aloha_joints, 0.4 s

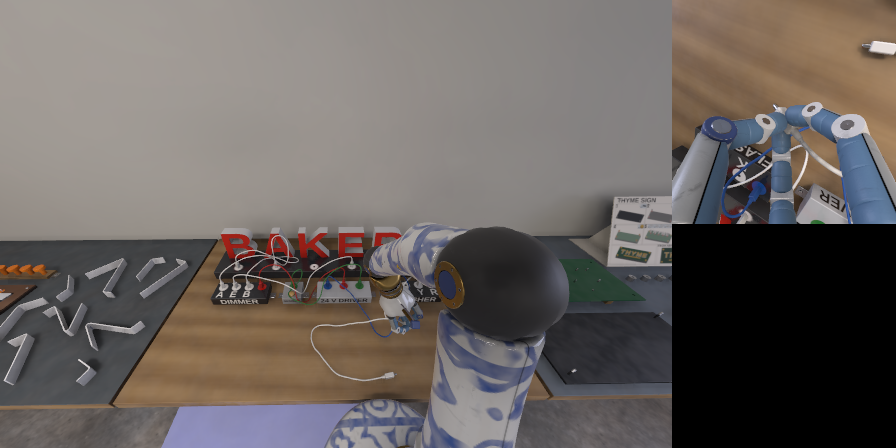R joints 1 11 8 127 149 -54 131, 384 -61 114, -8 -40 -91, 21 89 -41, 3, tips 0 -5 142, 11 4 145, -11 3 145. Torso joints 523. Base. Camera 28 149 717, 82 -2 -58, -2 -100 0
[0.011, 0.199, 0.141, 2.211, 2.603, -0.946, 2.291, 0.02, 0.000, -0.005, 0.142, 0.011, 0.004, 0.145, -0.011, 0.003, 0.145, 0.523, 0.000, 0.000, 0.000]

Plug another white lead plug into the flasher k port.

[0.165, 0.172, 0.094, 2.133, 2.821, -0.893, 2.047, 0.00, 0.000, 0.000, 0.139, -0.010, -0.003, 0.133, 0.010, -0.004, 0.132, 0.523, 0.000, 0.000, 0.000]
